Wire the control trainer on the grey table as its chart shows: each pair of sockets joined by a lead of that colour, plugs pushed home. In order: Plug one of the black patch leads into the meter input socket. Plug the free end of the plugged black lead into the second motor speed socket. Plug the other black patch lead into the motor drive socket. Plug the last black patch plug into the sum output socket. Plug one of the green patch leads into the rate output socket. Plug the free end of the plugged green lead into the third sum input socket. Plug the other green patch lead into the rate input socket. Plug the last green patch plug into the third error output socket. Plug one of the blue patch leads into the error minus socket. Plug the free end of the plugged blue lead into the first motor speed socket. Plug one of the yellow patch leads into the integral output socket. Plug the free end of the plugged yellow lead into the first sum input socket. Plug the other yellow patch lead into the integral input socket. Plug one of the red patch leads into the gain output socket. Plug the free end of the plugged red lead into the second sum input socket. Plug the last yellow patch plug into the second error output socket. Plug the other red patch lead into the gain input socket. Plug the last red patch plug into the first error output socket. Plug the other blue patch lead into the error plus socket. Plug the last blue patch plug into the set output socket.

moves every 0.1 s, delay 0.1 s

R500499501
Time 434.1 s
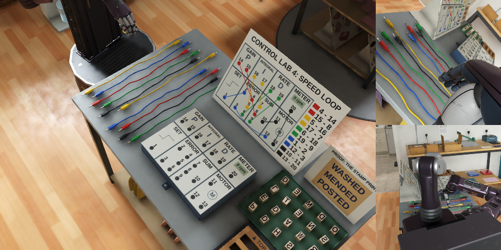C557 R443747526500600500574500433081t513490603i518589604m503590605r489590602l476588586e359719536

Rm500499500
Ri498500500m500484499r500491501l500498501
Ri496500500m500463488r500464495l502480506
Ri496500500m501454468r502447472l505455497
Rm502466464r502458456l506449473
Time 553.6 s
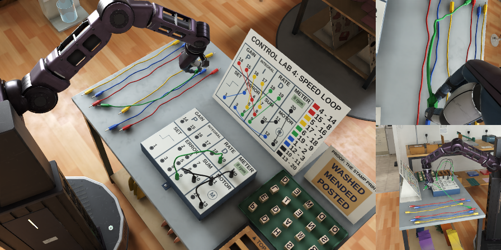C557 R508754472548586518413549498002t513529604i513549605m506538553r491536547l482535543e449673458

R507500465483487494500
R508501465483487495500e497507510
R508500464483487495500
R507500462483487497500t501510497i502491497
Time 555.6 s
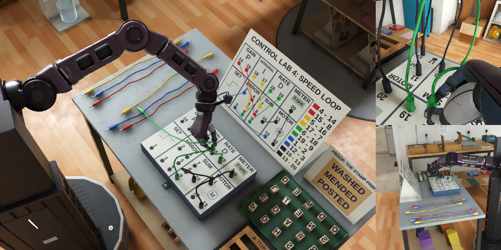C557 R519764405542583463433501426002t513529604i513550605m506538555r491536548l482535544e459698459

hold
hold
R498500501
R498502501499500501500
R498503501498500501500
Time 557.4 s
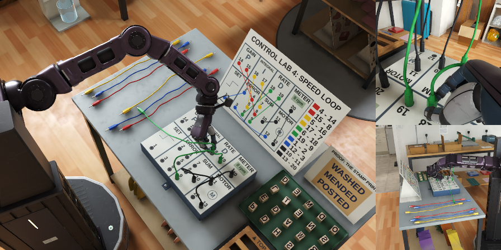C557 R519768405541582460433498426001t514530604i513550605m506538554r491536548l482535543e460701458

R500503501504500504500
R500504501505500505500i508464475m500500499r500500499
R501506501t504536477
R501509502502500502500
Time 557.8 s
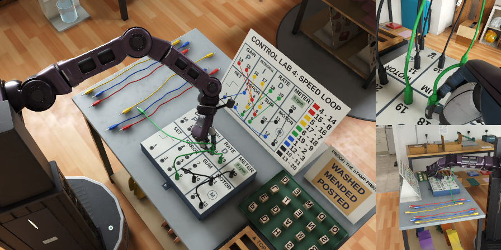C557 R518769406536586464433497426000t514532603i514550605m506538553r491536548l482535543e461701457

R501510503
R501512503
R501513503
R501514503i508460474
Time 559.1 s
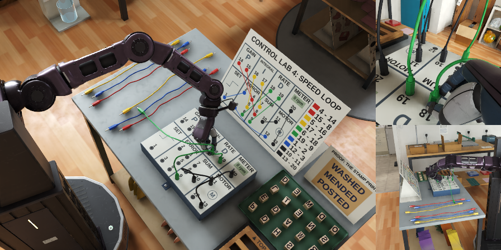C557 R519773407534587465433497426000t516534602i512555606m506538553r491536547l482535543e462704455

Rt499492501i501506500m500499502r500500501l500500501
Rt498489501i500502499m500500505r500499504l500499503
Rt497489501i500498499m500500505r500499503
Rt497494501m499500505r500499505l501498504
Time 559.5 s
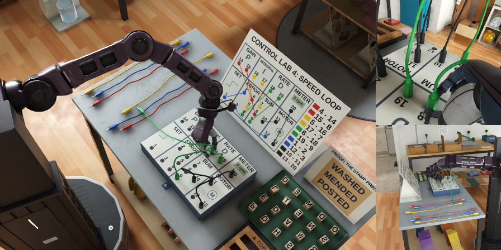C557 R519772406534587466433497426011t515525603i513559605m506537556r492535550l482534545e462703456

Rt498499501i499498500m499500505r500499504
R497494502502499500500r500499504l500499503
R494485504505497499500t500501500m500500502r500500502
R486473510511494500500m500500501r500500501l500500501
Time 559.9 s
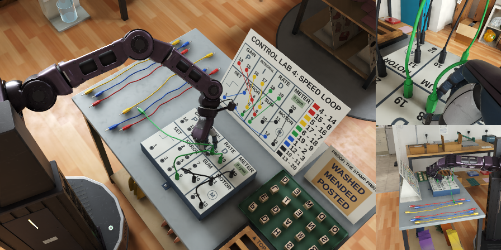C557 R518771406535588468434499425013t512522604i513557605m505537561r492534555l482533549e462702456

R476462517518490502500
R465461525524488507500
R455470532526488512500
R450483537524490517500
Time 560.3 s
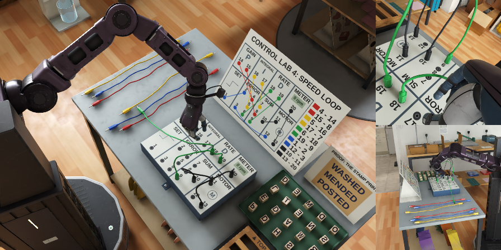C557 R508757416533594498444517419013t512522604i513557605m505537562r492534555l482533550e453681460

R447493542522491520500e481464487
R446500544520493522500
R445504545517494524500
R446510544515494527500
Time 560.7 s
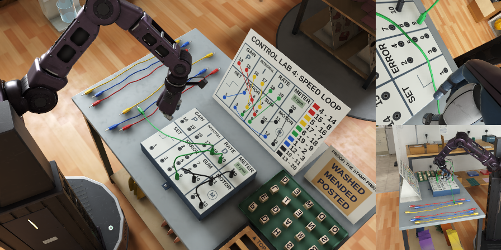C557 R486755434506595530448528420013t512522604i513557605m505537562r492534555l482533550e444664454

R449517543512494531500
R456526539508495534500e527530500
R466534531504495533500e534547505
R476534522501496527500e531548502
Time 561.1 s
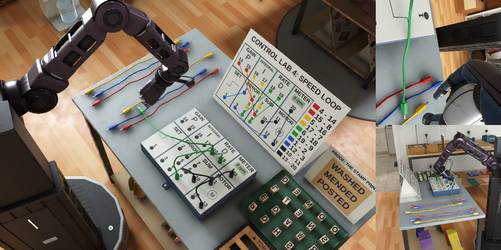C557 R466762451464583543444518419013t512522604i513557605m505537562r492534555l482533550e448667452

R487524511500498516500e521534498
R494513504500499508500e518519484
R496509501499500505500e522514466
R497508501499500503500e519512466
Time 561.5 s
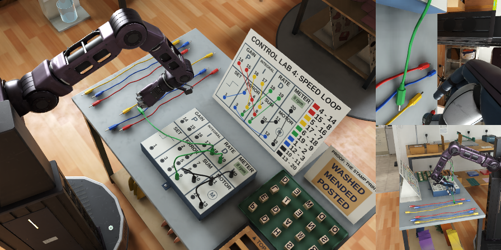C557 R460771456446573542444505417013t512522604i513557605m505537562r492534555l482533550e458680450

Re510509483
R499501501
hold
hold
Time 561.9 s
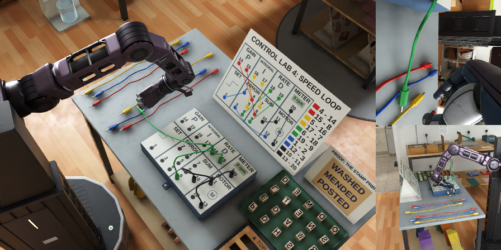C557 R460773456444572541444504417013t512522604i513557605m505537562r492534555l482533550e463684441

R498502500501502496500i500499500
R496505499503505492500t501506499i501494499
R494509498503511488500t501500500i500499500
R492513497503517487500t501506499i501494499
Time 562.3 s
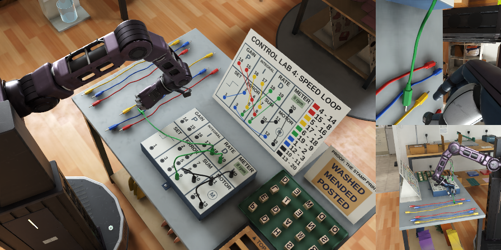C557 R459774456452575546440510421009t513524604i513554605m505537562r492534555l482533550e462681440

R492517497502520490500t500499501i500502501
R494520498500519494500
R496520499500514496500t499497501
R498517500500508498500i499501500
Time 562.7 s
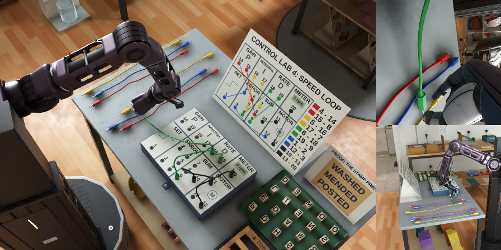C557 R458782455475579556423519439010t513524605i513555606m505537562r492534555l482533550e462679436

R498511500500503499500
R498507500
R499503500
Ri500501500
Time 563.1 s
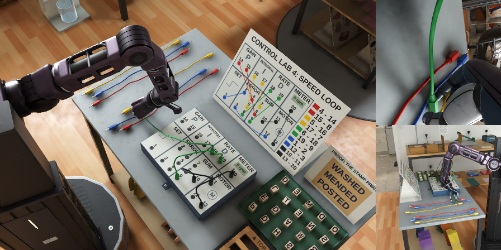C557 R457786455479579558421521443010t513523605i513554605m505537562r492534555l482533550e463682436

hold
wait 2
R499501500t500506500i501496500
hold
R500500501t500506500i501495500
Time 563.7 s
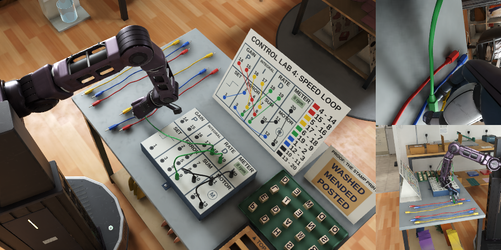C557 R457786455479579557421520443007t513526605i513554605m505537562r492534555l482533550e464683436

Rt500506500i501495500
Rt500503500i500498500
Rt501506498i501494498
Rt501511496i502489496m500500497r500500498l501501498
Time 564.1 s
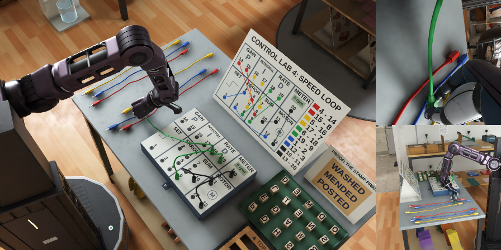C557 R458786455479579557421521443003t512529605i513552606m505537562r492534555l482533550e463683436

Rt501514495i502486495
R499500500t501509496i501492497r500500497
Rt501505498i501495499m500500497l500500498
Rr500500498
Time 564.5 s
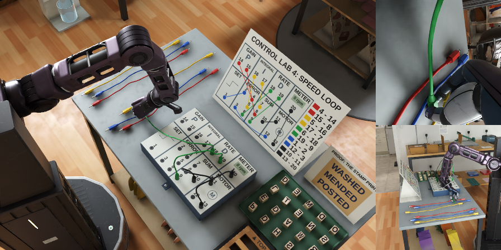C557 R458786455479579557421521442001t513530604i513550605m505537559r492534553l483533548e464683436

Rm500500497r500500498l500500498
Rt501508498i501494498r500500498
Rt500510497i501493497m500500498r500501498l500501498
Rt500507498i500496498m500500498
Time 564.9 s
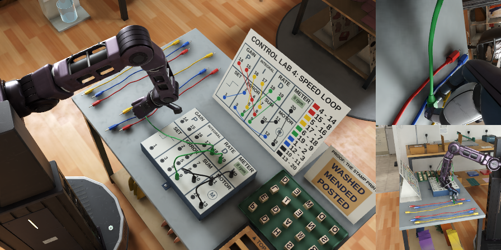C557 R458786455479579557421521442002t513529604i513550605m505537556r492534550l482534545e463683436

R499496500499500499500
R499491499
R500485497496500497500i501495499m500500501
R501480494494500496500
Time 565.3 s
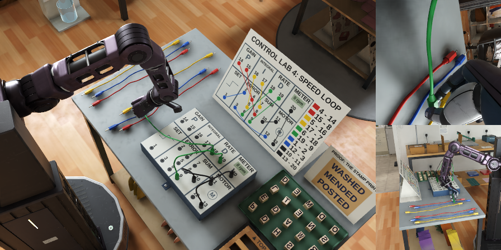C557 R458783455480581555421521442002t513530604i513551605m505537555r492535549l482534544e462679436

R503474490491500494500
R504471487488500492500
R506468482485500489500
R508466478482500488500i501493498l500500501
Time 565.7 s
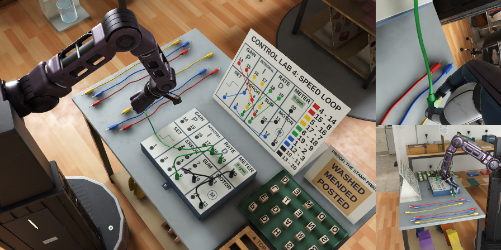C557 R460773450488589544423520439002t513530604i513551605m505537555r492535549l482534544e456670438

R510467472480499486500
R512470467478499485500t501507498i501492498m500500499
R515475463477499484500t501509497i501491497r500501499l500500499
R517479459476500483500t501510497i501490497m500500498
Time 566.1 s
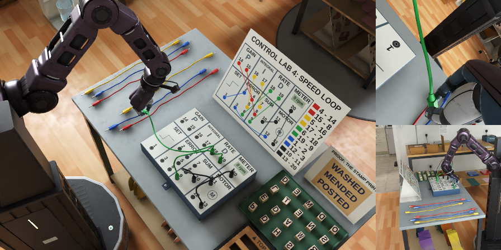C557 R465761436507598516427516433001t513530604i513551605m505537555r492535549l482534545e443658446

R517485456477500483500t501511496i502489496r500501498l500501498
R518489454477499483500t501513495i502487495m500501499
R519495453478499484500
R519501454479499485500t501512496
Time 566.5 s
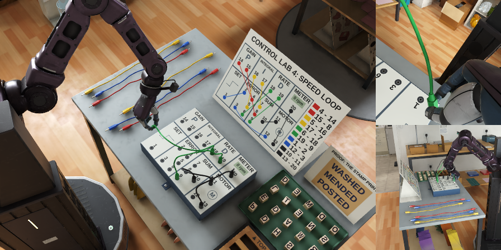C557 R473755417530594484431510428001t513530604i513550605m505538553r492536547l481535543e436660459

R516506457482500487500i502488496
R514509462485499489500
R512512468488499490500
R510514474490500492500
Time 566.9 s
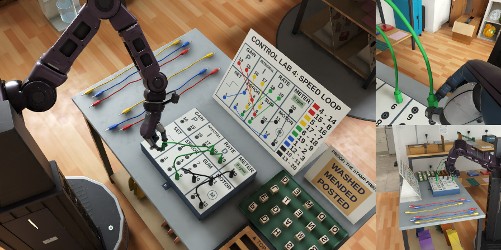C557 R481758398546580461433503426001t513530604i513550605m505538553r492536547l481535543e443678470

R507515481493500495500
R504514486495500497500
R502511492497500498500t500508497i501492497m500500499
R500508496t500505499i501495499m500499500
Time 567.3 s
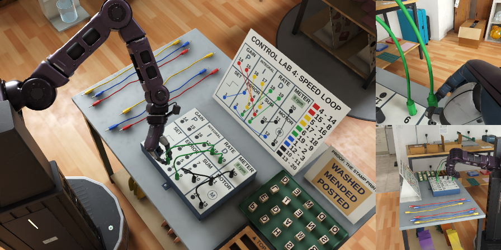C557 R483763392550574455433501426001t513530604i513550605m505538553r492536547l481535543e447687471

R499505499m500499501r500500501l501499501
R499503499i501495498m500499502
hold
hold
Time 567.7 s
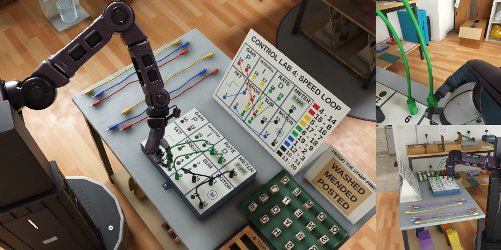C557 R484765391550574455433500426002t513530605i513551605m505537554r492536548l482534544e448690471

hold
hold
Rm500500501r500499501l500500501
hold
R499500500
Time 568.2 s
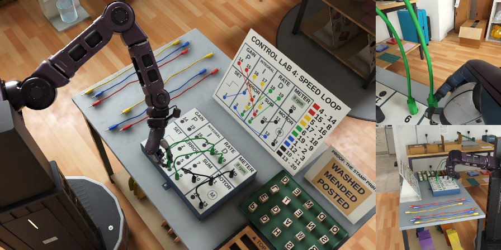C557 R484765391550574455433500426002t513530605i513551605m505537555r492535549l482534544e448690471

R499502500499500499500
R499504500
R499504501
R499505501
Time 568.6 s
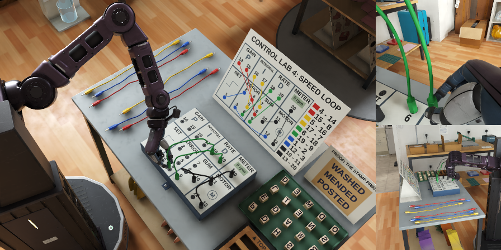C557 R484766391551573454433500426002t513530605i513551605m505537555r492535549l482534545e448692471

R499505500
R499505500
R499505500
R499504500
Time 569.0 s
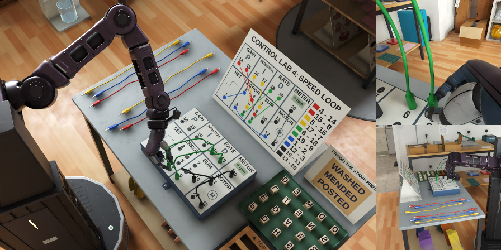C557 R484768391551573454433500426001t513530605i513551605m505537555r492535549l482534545e449694471

Rt500506498
Rt500508497i501493498
Rt500509497i501492498m500501499r499501499l500500499
Rt500510497i501490497m500501498
